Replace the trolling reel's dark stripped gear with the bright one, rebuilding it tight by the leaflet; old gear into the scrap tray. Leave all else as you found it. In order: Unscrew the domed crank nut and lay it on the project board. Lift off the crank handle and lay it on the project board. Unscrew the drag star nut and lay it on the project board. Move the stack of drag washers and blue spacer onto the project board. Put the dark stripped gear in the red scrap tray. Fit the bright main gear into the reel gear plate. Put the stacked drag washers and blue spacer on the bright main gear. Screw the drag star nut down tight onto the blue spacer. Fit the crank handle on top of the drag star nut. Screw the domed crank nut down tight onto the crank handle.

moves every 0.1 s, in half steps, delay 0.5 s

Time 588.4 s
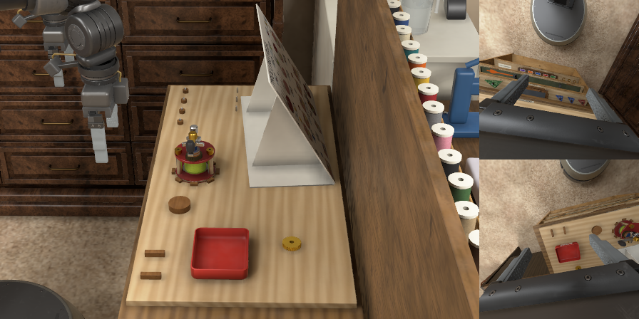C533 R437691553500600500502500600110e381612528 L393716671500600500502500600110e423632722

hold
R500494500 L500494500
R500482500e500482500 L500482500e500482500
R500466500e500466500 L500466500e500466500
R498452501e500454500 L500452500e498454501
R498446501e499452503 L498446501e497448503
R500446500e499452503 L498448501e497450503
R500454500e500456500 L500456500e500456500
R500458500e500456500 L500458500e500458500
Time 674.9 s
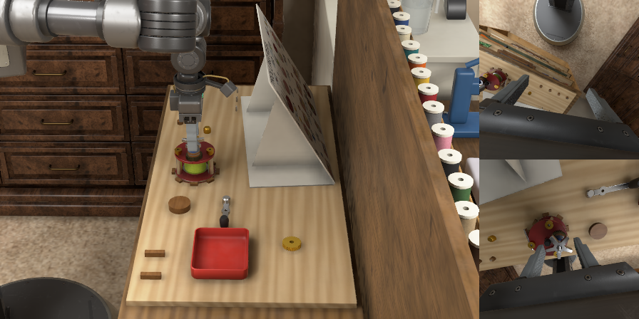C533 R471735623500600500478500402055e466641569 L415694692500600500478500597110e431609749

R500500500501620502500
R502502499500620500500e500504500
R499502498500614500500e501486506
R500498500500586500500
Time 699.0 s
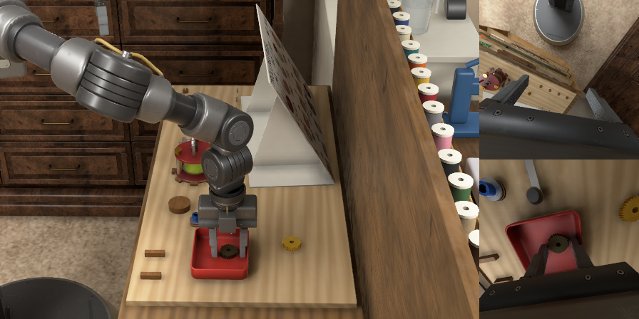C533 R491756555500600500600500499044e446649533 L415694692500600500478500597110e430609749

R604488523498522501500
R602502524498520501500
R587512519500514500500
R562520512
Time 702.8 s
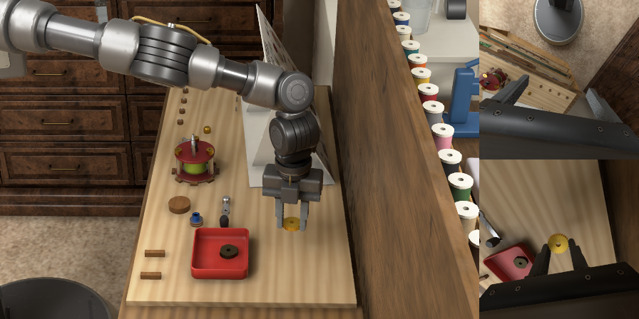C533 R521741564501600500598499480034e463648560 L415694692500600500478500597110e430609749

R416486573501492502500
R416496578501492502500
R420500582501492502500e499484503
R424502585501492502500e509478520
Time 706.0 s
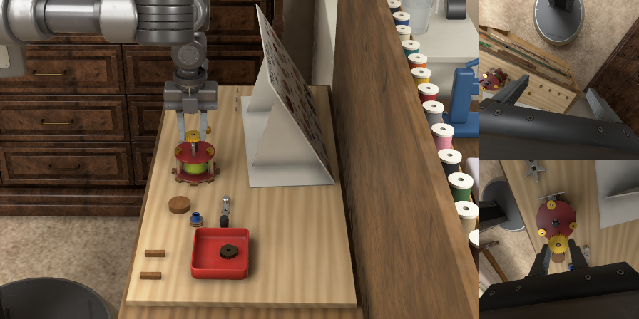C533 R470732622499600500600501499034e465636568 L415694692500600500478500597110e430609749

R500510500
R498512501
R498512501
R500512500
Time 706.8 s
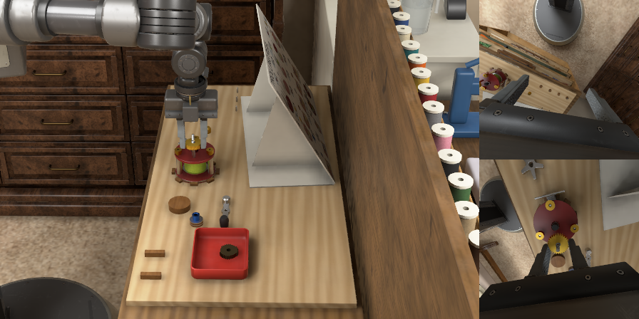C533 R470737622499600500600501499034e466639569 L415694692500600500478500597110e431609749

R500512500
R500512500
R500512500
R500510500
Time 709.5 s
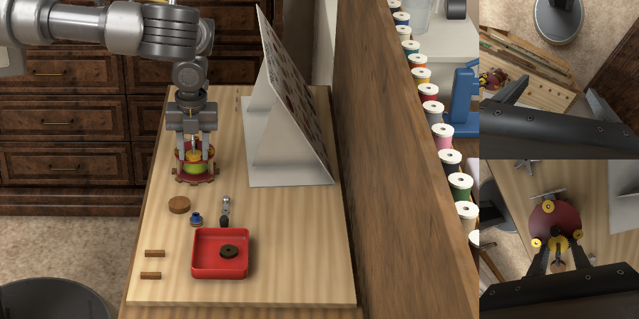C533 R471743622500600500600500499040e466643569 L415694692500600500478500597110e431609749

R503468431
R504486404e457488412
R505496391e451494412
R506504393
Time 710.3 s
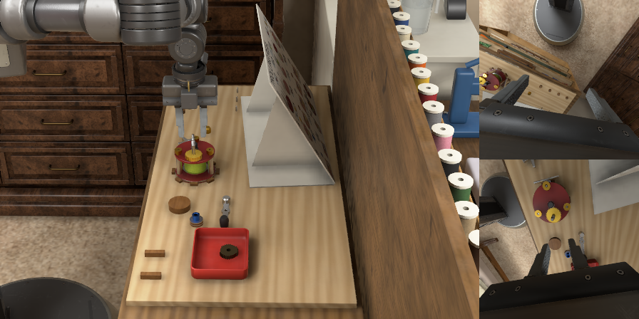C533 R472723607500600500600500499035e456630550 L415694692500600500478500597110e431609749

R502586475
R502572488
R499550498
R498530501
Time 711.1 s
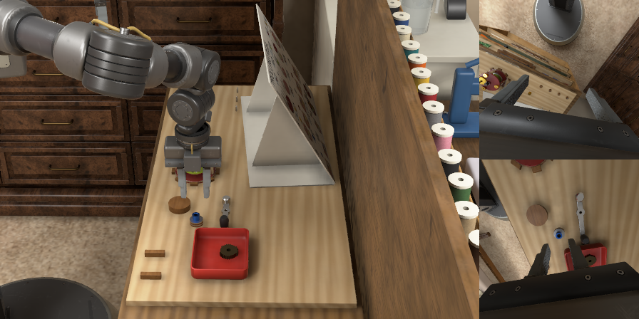C533 R473744582500600500600500499035e449644537 L415694692500600500478500597110e430609749

R501530502e509512511
R500544500
R501550502
R498546501
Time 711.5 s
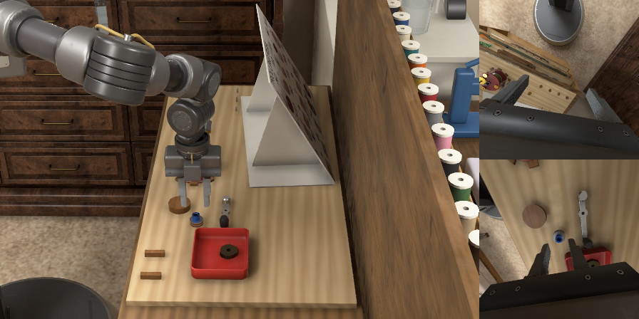C533 R473747582500600500600500499035e449645537 L415694692500600500478500597110e430609749

R500532500
R500516500
hold
hold
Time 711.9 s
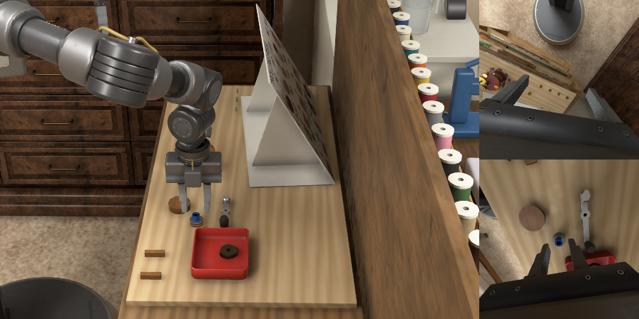C533 R473753583500600500600500499035e451649539 L415694692500600500478500597110e431609749

R500500500500500500487
hold
hold
hold
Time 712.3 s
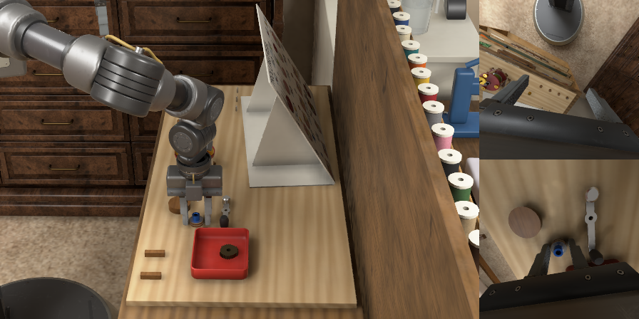C533 R473759583500600500600500499035e451652540 L415694692500600500478500597110e431609749

hold
R500500500500500500492
hold
hold
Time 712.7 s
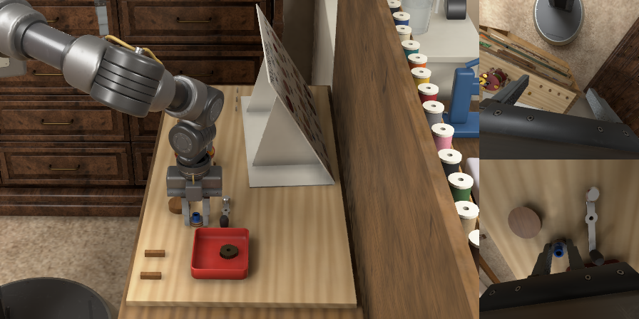C533 R473759583500600500600500499028e451652540 L415694692500600500478500597110e431609749

R500490500
R500478500
R500462500
R499450503
R499436503
R500428504
R500424509e495452493
R499424513
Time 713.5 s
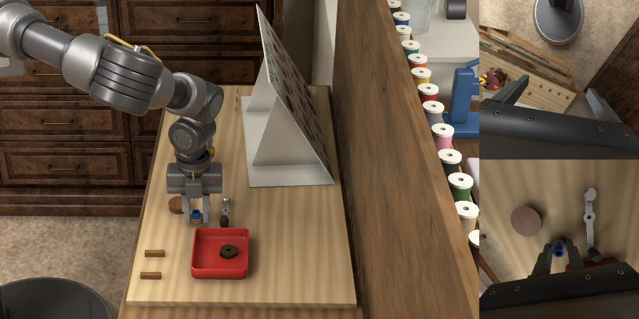C533 R473755583500600500600500499028e450650539 L415694692500600500478500597110e431609749

R500428520
R498434525
R497440534
R496452541
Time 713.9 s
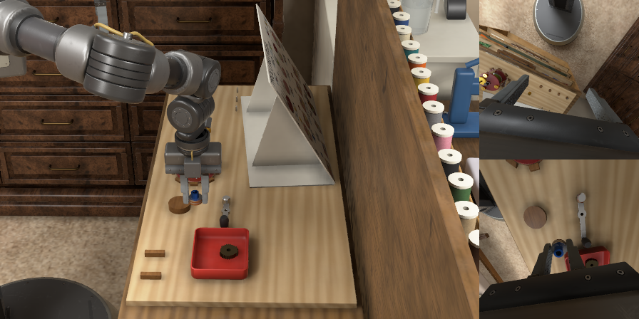C533 R473741584500600500600500499028e449642537 L415694692500600500478500597110e431609749

R497468549
R497482558
R498492566e533484556
R497498573
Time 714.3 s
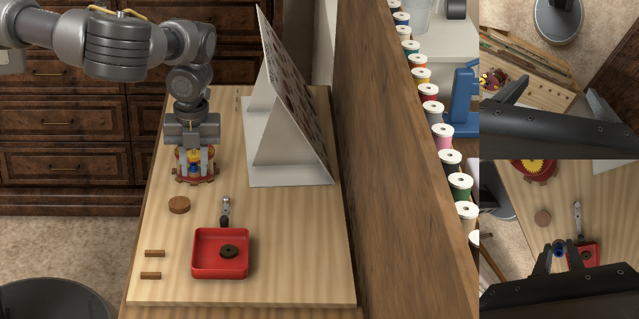C533 R473727588500600500600500499028e449634538 L415694692500600500478500597110e431609748

R496498576
R494498577
R495502570
R496506561
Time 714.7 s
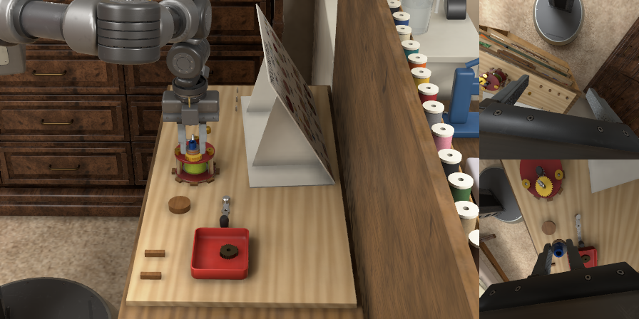C533 R472723600500600500600500499028e455631547 L415694692500600500478500597110e431609748

R497510549
R499514538
R499518522
R498516512
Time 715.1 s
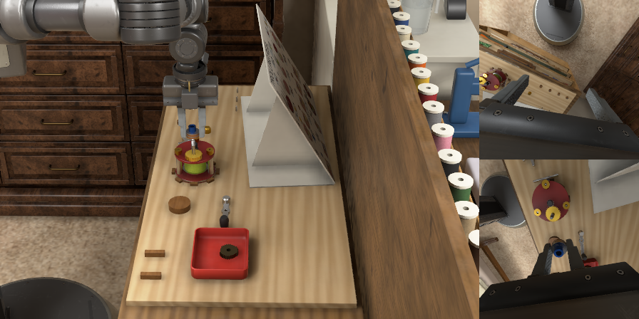C533 R471723615500600500600500499028e461630560 L415694692500600500478500597110e430609749

R499510503
hold
hold
hold
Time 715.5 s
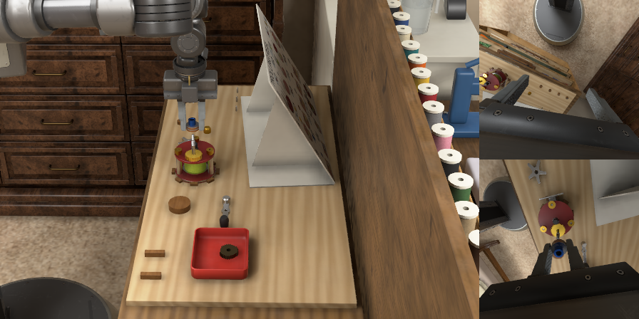C533 R471726623500600500600500499028e465632568 L415694692500600500478500597110e431609749

hold
R501504502
R501508502
R499510503
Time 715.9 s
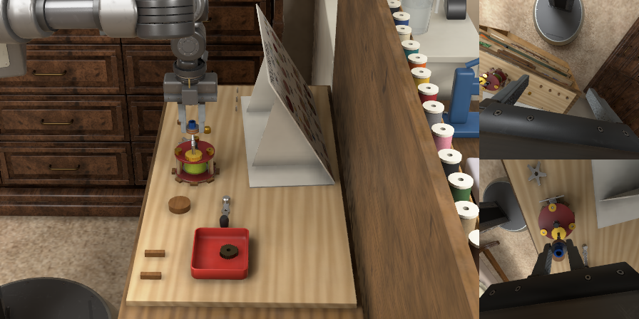C533 R471727623500600500600500499028e465633568 L415694692500600500478500597110e431609749

R498510501
R500512500
R500512500
R500512500
R500512500
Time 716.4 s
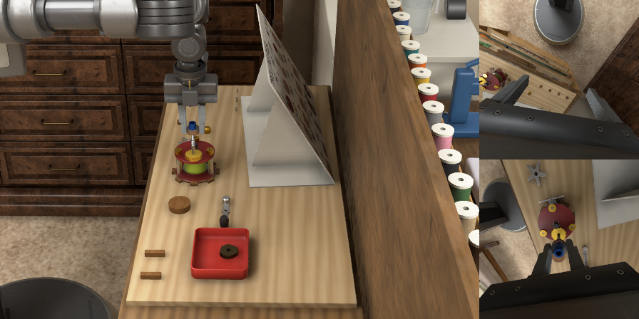C533 R471728624500600500600500499028e465634569 L415694692500600500478500597110e431609749

R500512500
R500510500
R498508501
R498508501
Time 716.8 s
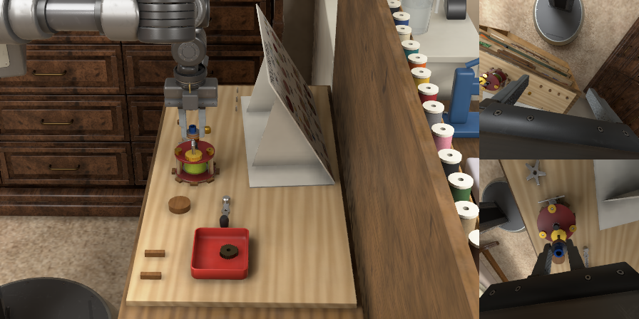C533 R471731624500600500600500499028e466636569 L415694692500600500478500597110e431609749

R500510500
R500510500
R500512500
R500512500
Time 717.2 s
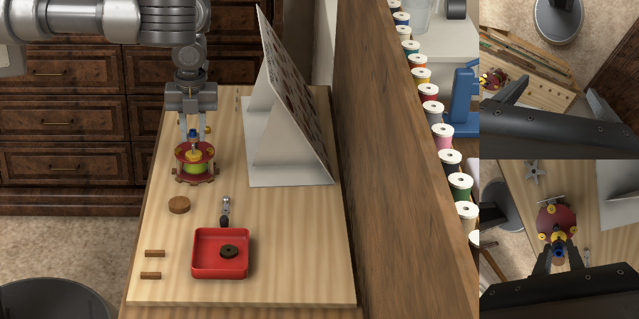C533 R471733624500600500600500499028e466638569 L415694692500600500478500597110e431609749

R500512500
R498510501
R500500500
R500494500
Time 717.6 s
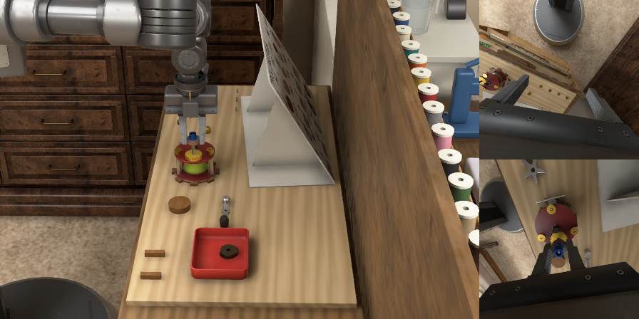C533 R471735624500600500600500499028e466639570 L415694692500600500478500597110e431609749

hold
hold
hold
hold
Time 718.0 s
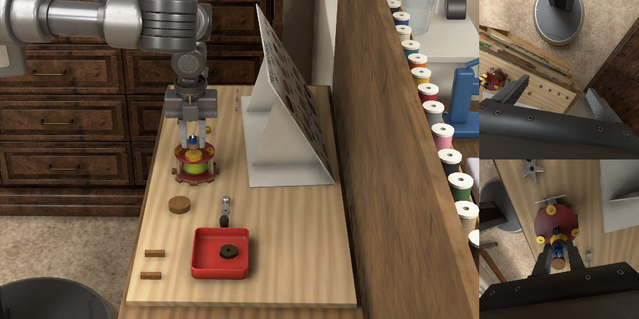C533 R471737624500600500600500499028e466640570 L415694692500600500478500597110e431609749

R500500500
R500504500
R500508500
R500512500
R500512500
R500512500
R500512500
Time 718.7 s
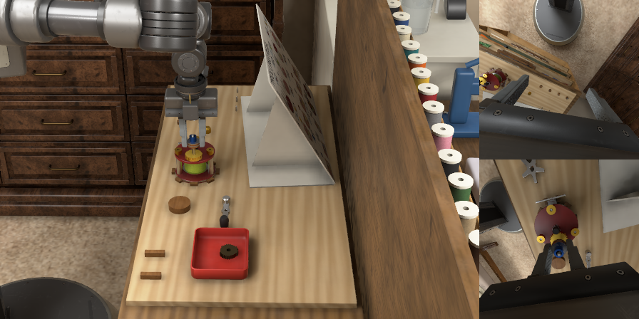C533 R471736624500600500600500499028e466640570 L415694692500600500478500597110e431609749

R500512500
R500512500
R498512501
R498512501
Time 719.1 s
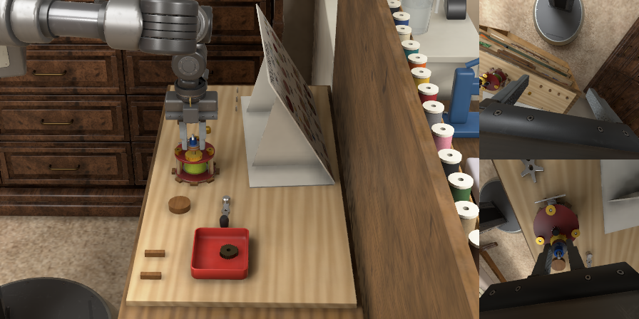C533 R471739624500600500600500499028e466642570 L415694692500600500478500597110e431609749

R500508500
R500506500
hold
hold
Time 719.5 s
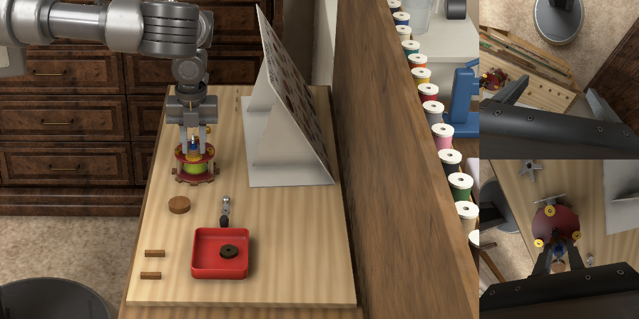C533 R471741624500600500600500499028e466644570 L415694692500600500478500597110e431609749

R502500499
hold
hold
hold
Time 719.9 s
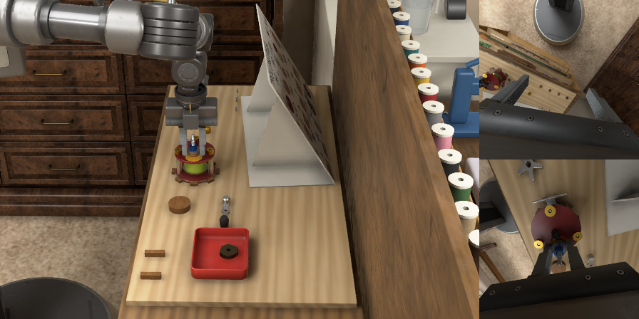C533 R471742624500600500600500499028e467644571 L414694692500600500478500597110e431609749

R500500500500500500510
R500500500500500500506
hold
hold
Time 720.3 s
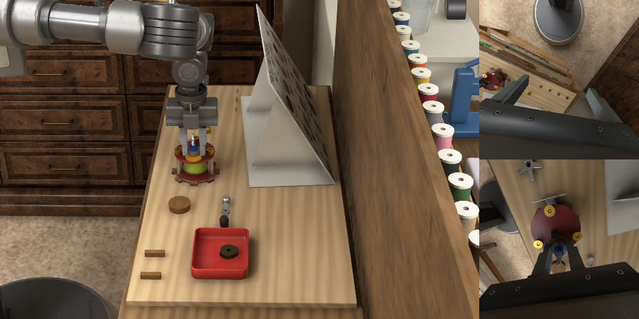C533 R471742624500600500600500499028e466644570 L415694692500600500478500597110e431609749

hold
R500486500
R498468501
R498440501
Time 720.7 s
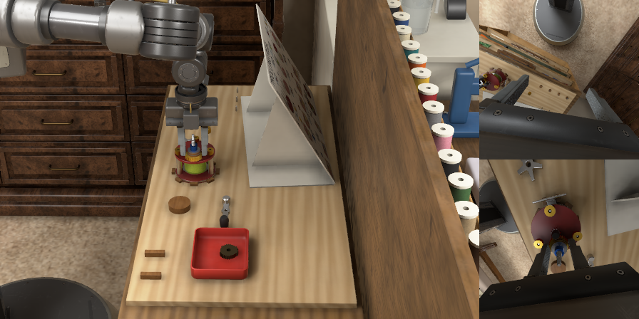C533 R471742624500600500600500499034e466644570 L414694692500600500478500597110e431609749

R499420503500498500524
R496422521500492500500
R493442544500482500500e505446541
R488466577498466501500e513448581
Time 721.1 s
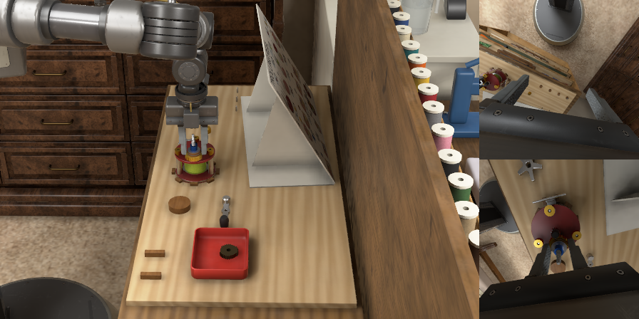C533 R471739624500600500600500499034e466642570 L415694692500600500478500597110e431609749

R488484603498454501500e516464608
R485500616500446500500e515488615
R486510613500444500500
R486540593500446500500
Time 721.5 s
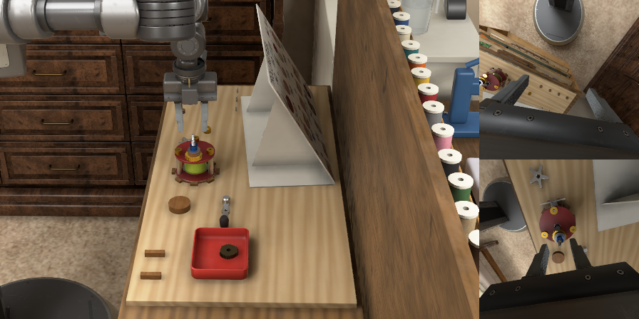C533 R470725628500600501600500505055e466632572 L414694692500600500478500597110e431609749

R489570570500450500500
R493588544502458499500e506572550
R498592525502468499500
R500576509502482499500
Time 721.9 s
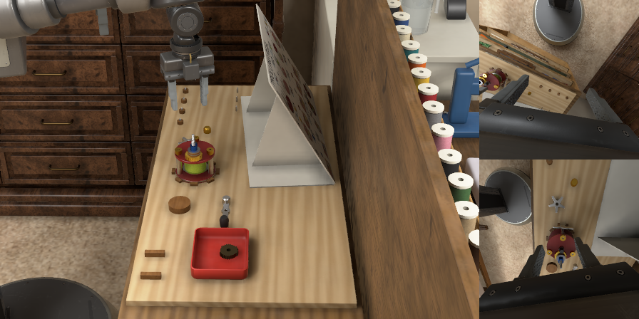C533 R467724649500600500592500540058e469628595 L415694692500600500478500597110e431609749

R499552503
R499526498
hold
hold
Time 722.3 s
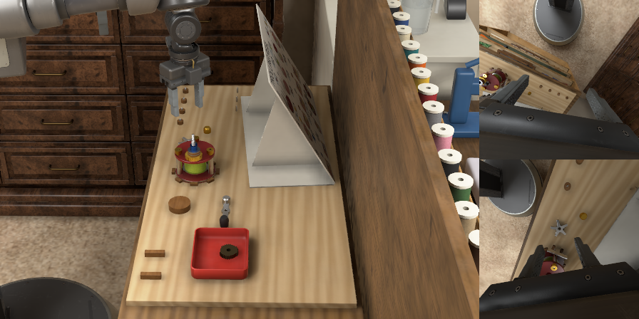C533 R465740660500600500576500565058e469640608 L415694692500600500478500597110e430609749

R500500500
hold
R500504500500504500500
R500518500500514500500
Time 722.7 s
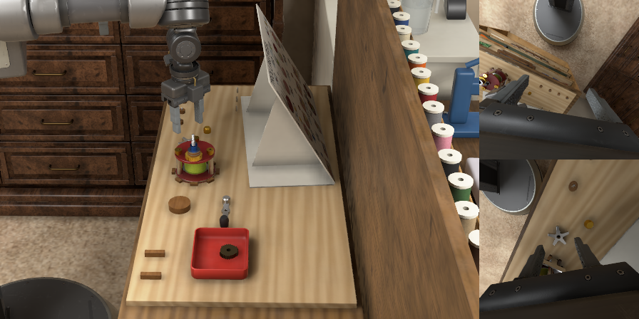C533 R465747660500600500574500568058e469645609 L414694692500600500478500597110e430609749

R498532501500522500500
R498546501500518500500
R500548500500510500500
R500540500
R500526500500502500500
R498512501
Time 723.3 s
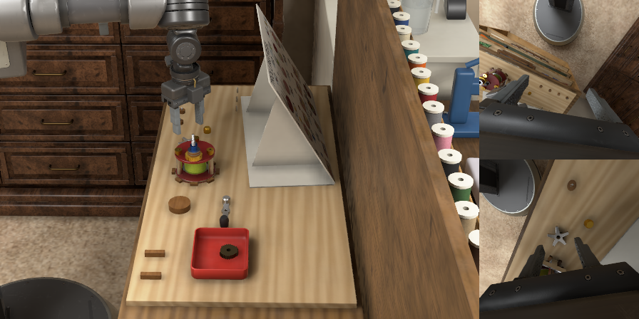C533 R465749660500600500578500563058e469649609 L414694692500600500478500597110e430609749

R497506499
hold
R500500500
R500498500500500500484
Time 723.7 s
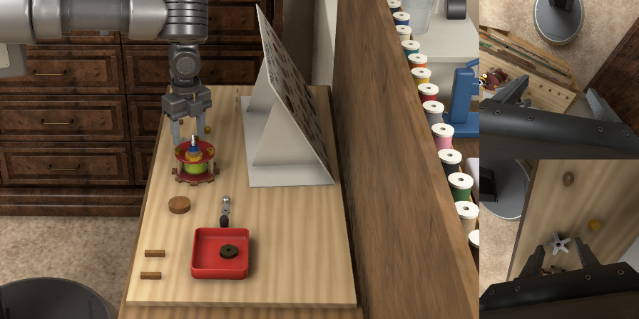C533 R465758661500600500582500558058e469655610 L415694692500600500478500597110e430609749

hold
R500500500
hold
hold
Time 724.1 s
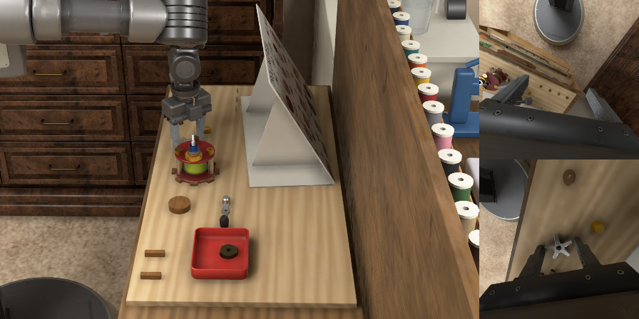C533 R465759660500600500582500557058e469656610 L415694692500600500478500597110e430609749

R500500500500500500492
hold
hold
R500482500
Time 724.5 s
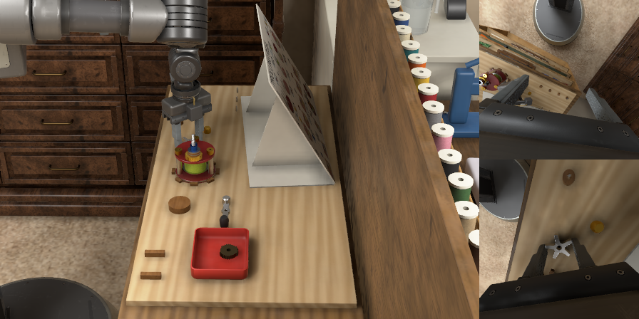C533 R465759661500600500582500557048e469655610 L415694692500600500478500597110e430609749

R500462500500498500500
R499432498500496500500
R498410496500492500500
R500394491500486500500
R503394481498482501500
R504402468498478501500
R508414453501476502500e492426447
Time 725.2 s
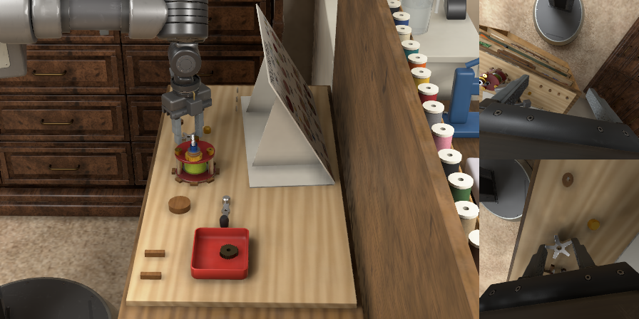C533 R465752660500600500581500558048e469650609 L415694692500600500478500597110e430609749

R508442433501476502500
R512468416500478500500
R513490403498478501500
R515498400500478500500
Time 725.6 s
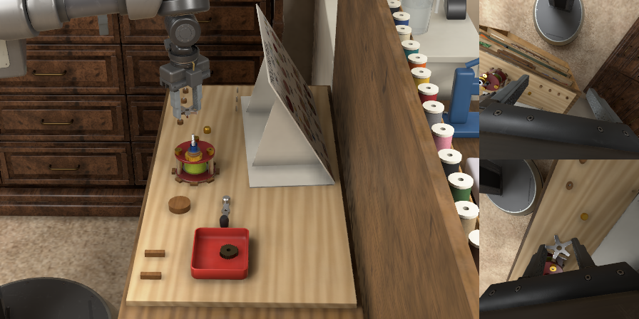C533 R466731657501600500574500567048e469634603 L415694692500600500478500597110e430609749

R511506406500482500500
R510512422500486500500
R506518447498490501500
R503522472
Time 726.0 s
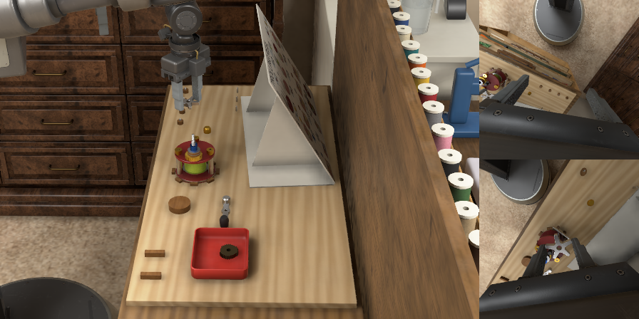C533 R468723641500600500562500579048e468626586 L415694692500600500478500597110e431609749

R502514490
R501506497
hold
hold
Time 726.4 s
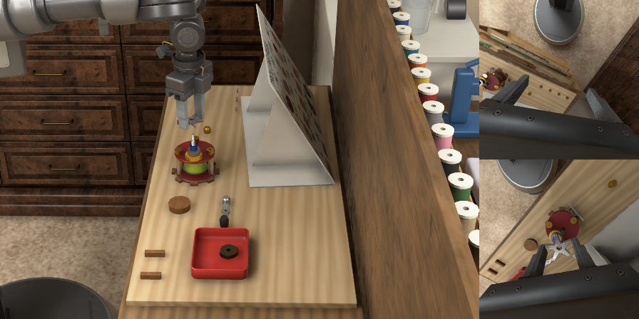C533 R470725625500600500553500585048e465628571 L415694692500600500478500597110e431609749

hold
R500500500
R501504502
R501508502
